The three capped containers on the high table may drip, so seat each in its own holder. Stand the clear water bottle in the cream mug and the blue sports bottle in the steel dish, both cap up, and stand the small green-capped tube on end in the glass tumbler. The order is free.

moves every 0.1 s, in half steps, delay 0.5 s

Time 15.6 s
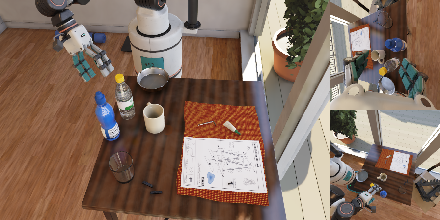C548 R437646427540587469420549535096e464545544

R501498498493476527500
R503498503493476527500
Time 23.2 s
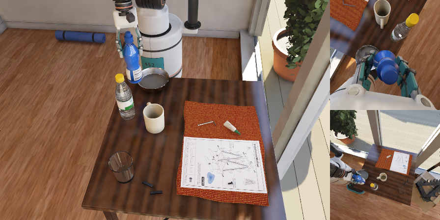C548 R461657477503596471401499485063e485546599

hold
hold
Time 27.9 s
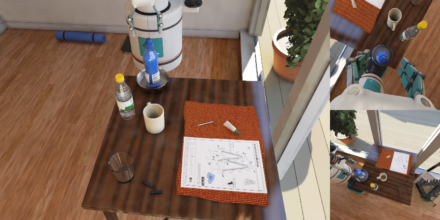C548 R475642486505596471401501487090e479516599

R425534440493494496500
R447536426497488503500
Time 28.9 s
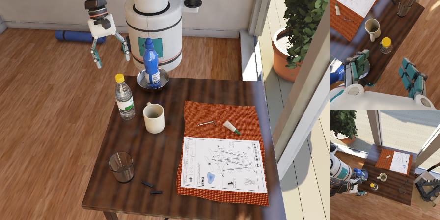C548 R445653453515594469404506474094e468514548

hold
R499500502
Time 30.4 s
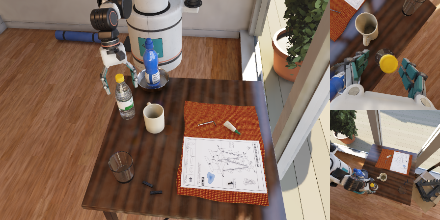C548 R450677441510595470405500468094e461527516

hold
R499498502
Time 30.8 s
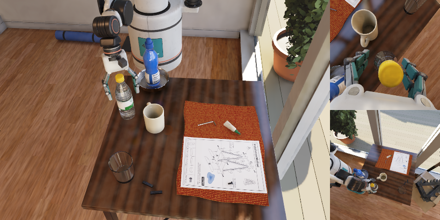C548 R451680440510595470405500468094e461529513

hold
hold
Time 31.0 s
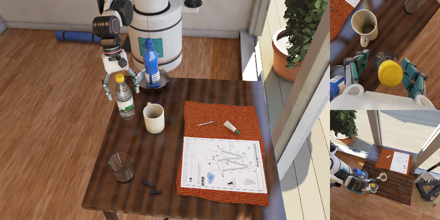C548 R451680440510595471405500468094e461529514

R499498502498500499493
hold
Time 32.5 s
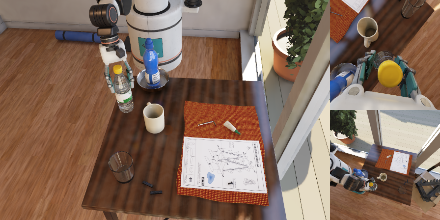C548 R451669441510595471405500468061e464523524

R503438499498506499500
R510424489498508499500
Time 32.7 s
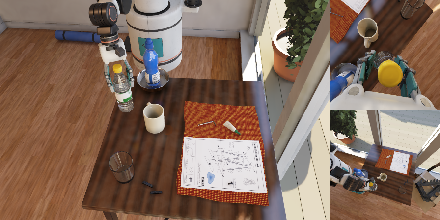C548 R451669440510595471405500468061e464523524

R536428474500510500500
R564442460498510499500
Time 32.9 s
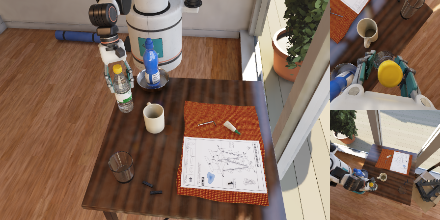C548 R451668440509595471405500469061e464522526

R583460452498510499500
R589474453498510499500
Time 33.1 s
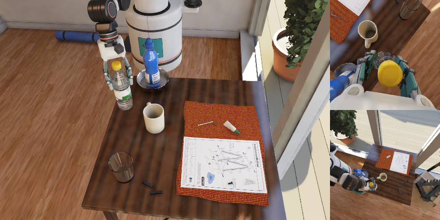C548 R451662440509595471404500471061e466519531

R581488457498508499500
R570498466499506497500
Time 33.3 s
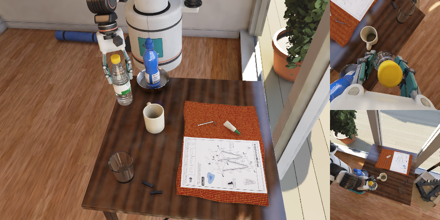C548 R453655438508595471404500474061e468518535

R547506478499504497500
R525510489
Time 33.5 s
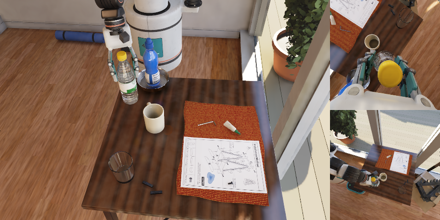C548 R461650433507595470403500478061e471516538

R507506498498502499500
R499498502
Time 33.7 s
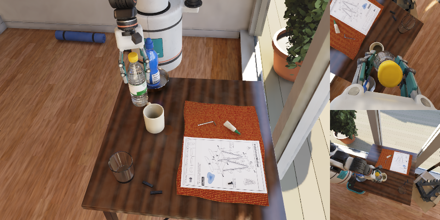C548 R471648427505595470402499481061e474517537

R499494504500500500500
hold
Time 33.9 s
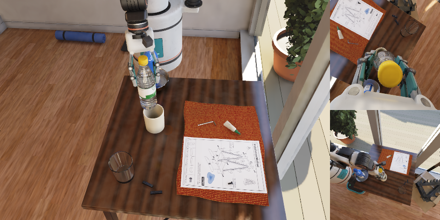C548 R479649424505595470401500484061e476517534

R497498503
R497508503
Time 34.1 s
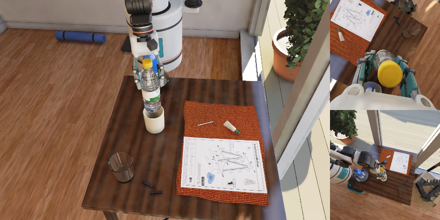C548 R481651422505595469401500485061e477519531

R497520503
R497534503
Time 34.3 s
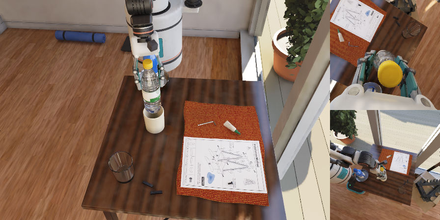C548 R481651422505595469401500485061e477519531

R497546503
R499550504
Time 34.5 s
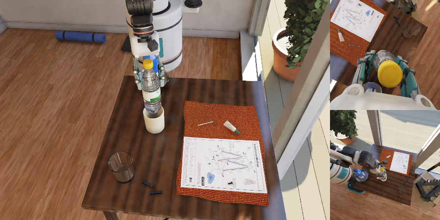C548 R481651422504595469401500485061e477519531

R499550504
R499550504
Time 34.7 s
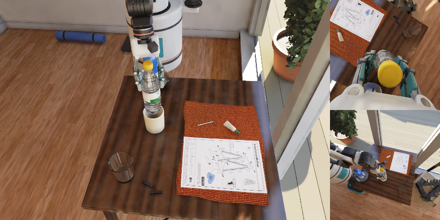C548 R481653422504595469401500485061e477519530

R497548503
R497538503
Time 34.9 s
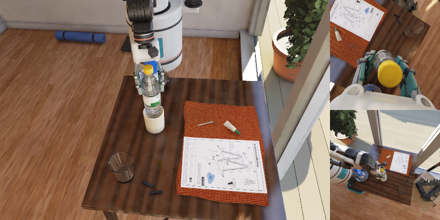C548 R481658422505595469401500485061e477521527

R498528506
R498518506
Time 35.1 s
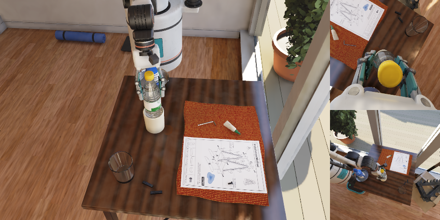C548 R481667422504595469401500485061e477525519

R499508504
hold
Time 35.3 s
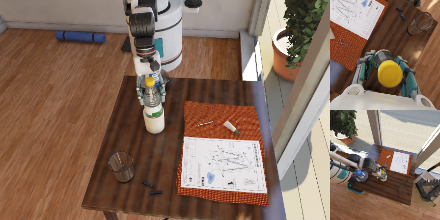C548 R481671422504595469401500485061e477526516

R499496504
hold
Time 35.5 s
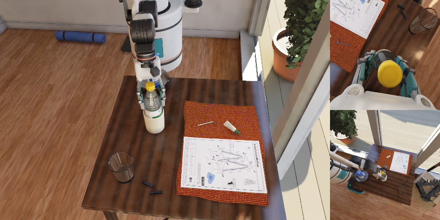C548 R481676422505595469401500485061e477529511

hold
R497500501500500500529
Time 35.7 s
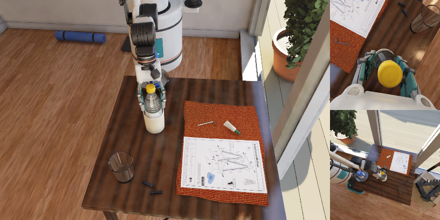C548 R481679422504595469401500485061e477531509

hold
hold
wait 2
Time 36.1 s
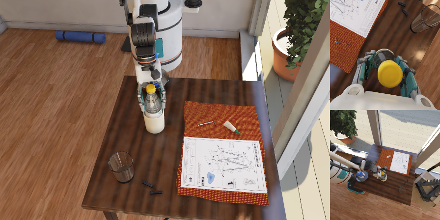C548 R481679422504595469401500485061e477531508

R499496504
hold
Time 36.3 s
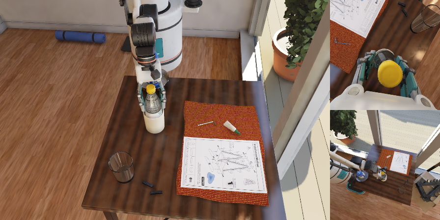C548 R481679422504595469401499485061e477531508

hold
hold
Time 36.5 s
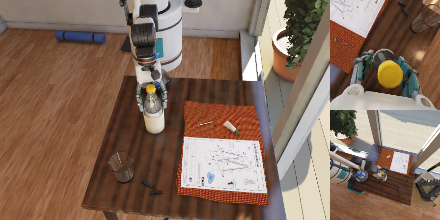C548 R481679422504595469401499485083e477531508

hold
hold
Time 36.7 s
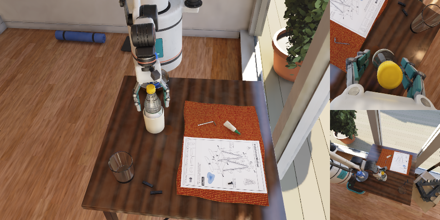C548 R481679422504595469401499485090e477531508

R497496503
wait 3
R498484508
R497466509
R497444501502498501500
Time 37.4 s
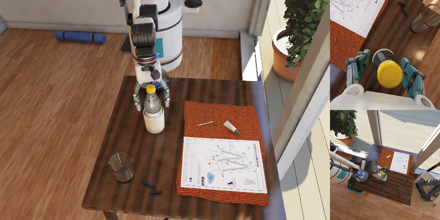C548 R481679422504595469401499485090e477531508

R501430485504496501500
R515430461505494504500
R532438441506490506500
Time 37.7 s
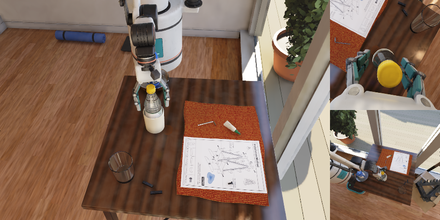C548 R481679422504595469401499485090e477530509

R556462438507486504500
R577486445508484502500
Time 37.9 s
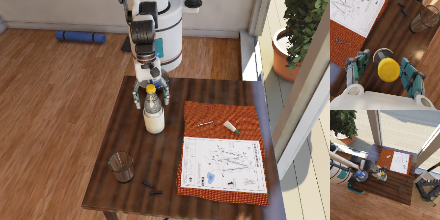C548 R480676423504595469401499485090e477529511

R588510464509484503500
R591528479508484502500
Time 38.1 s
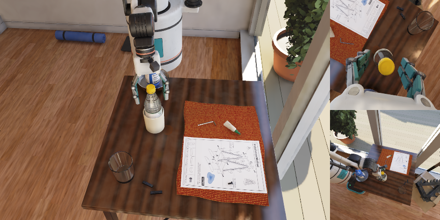C548 R481668422504596471401499483090e477526517

R592538490508486501500
R589542498508486501488
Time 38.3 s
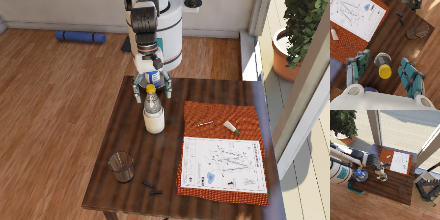C548 R484661415503597474402497480090e479525518

R589544500508486501500
R589546500510488501477
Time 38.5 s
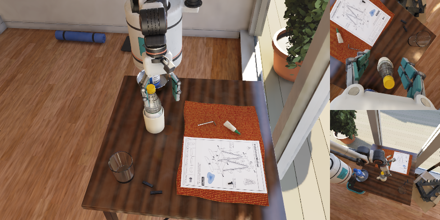C548 R492660409503597478404497474090e482527514

R589544498510488501500
R589540498508486502487
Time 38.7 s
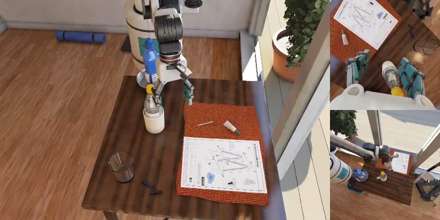C548 R503663406503598481405496468090e487531510

R591538498508486502500
R591536498508488501487
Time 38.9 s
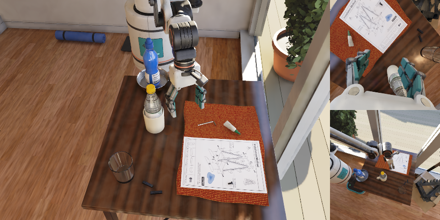C548 R513668406503599485407497463090e491535505

R591536498508488502500
R589536498508488502487
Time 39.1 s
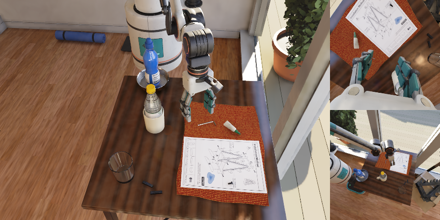C548 R526675405502599490410498457067e499542499

R580538499508490502500
R565536500506492502500
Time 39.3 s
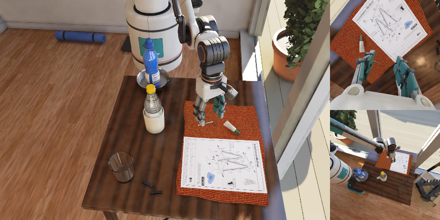C548 R536680405501600493412498452055e505548495

R542530501504496501500
R521522501502498501500
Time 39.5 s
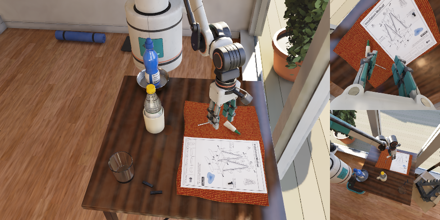C548 R544683405501600496414499449045e508551494

R506512502
hold
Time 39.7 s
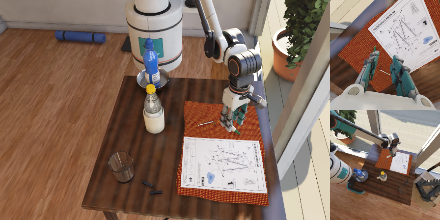C548 R557689404499600500417499444032e517560490

hold
hold
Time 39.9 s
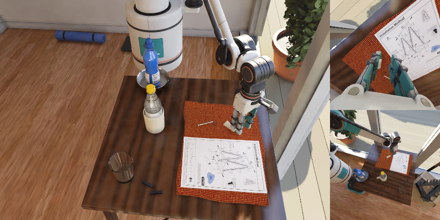C548 R564694404498600502419499442033e520565489

R499508502
R501522503
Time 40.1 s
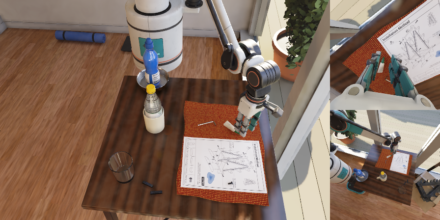C548 R565696404497600502419499442033e521567488

R501534503
R499540502
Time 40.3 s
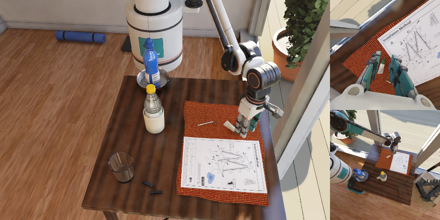C548 R565696404498600502419499442033e521567488

R499534502
R499522504
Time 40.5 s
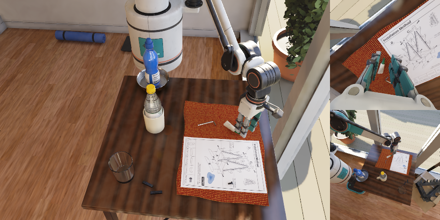C548 R565697404498600502419499442033e521567488

R499508504
hold
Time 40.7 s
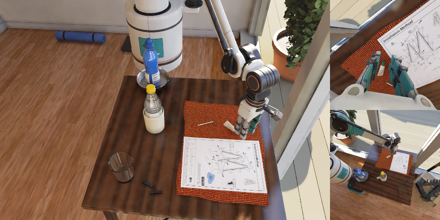C548 R566700404498600502419499442033e521569487

R497496501500500500468
hold
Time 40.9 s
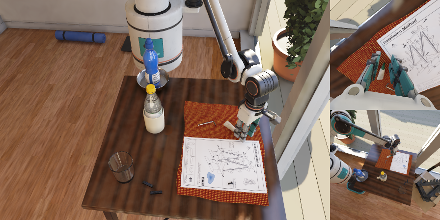C548 R566706404498600502419499442033e522574485

hold
hold
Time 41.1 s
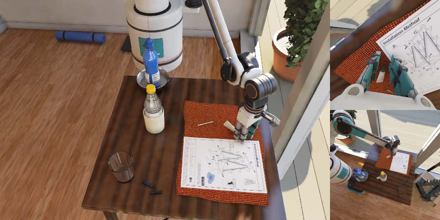C548 R566707404498600502419499442033e523575485

hold
hold
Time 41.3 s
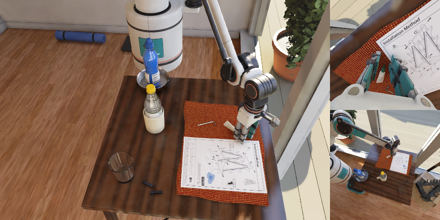C548 R566707404498600502419499442033e523575485

hold
hold
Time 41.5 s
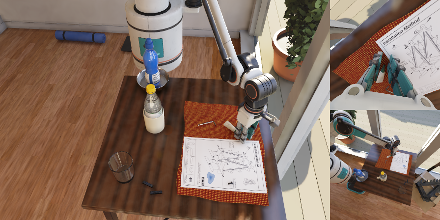C548 R566707404498600502419500442007e523575485

R499474504
R499452504
R499444504
R497450501
R497470501
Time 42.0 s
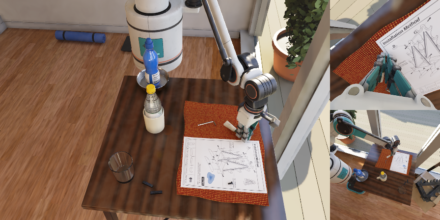C548 R566707404498600502419499442007e523575485

hold
R499496502
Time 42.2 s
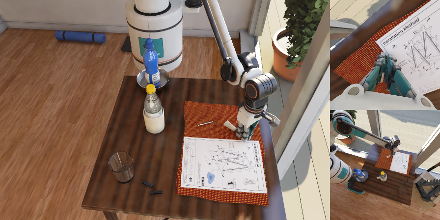C548 R566704404498600502419500442007e522571486

hold
hold
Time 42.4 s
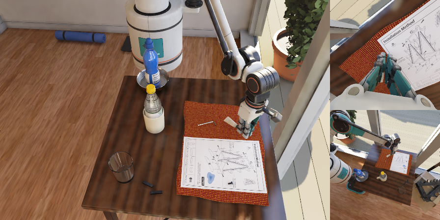C548 R566700404498600502419499442007e522569487

hold
R484492497499500496500
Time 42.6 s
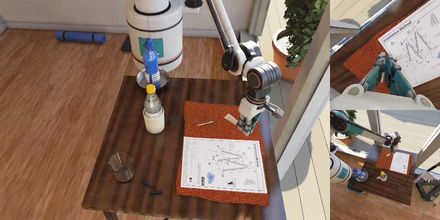C548 R566696404498600502419500442007e521567488

R468484489497500489500
R444476479493502483500
R425470473489502477500
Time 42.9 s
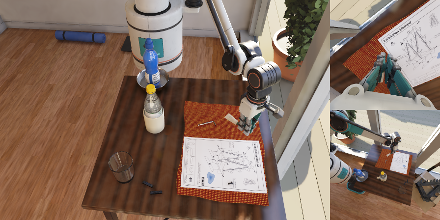C548 R566696404498600502419499442007e521567488

R414464467483502474500
R407460463482502473500
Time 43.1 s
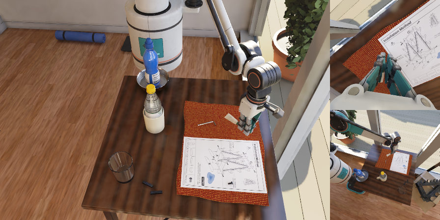C548 R566696404498600502419500441007e521567488

R407460463482502473500
R407460463479502474500
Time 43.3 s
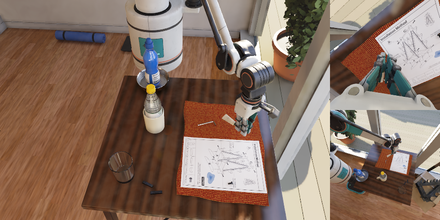C548 R559694401505600500419504442007e515563488

R405460462476502475500
R402460464476502477500
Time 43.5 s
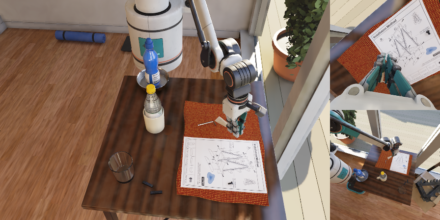C548 R552691398513599496419508442007e512560488

R402460466474504477500
R403460468473504479500
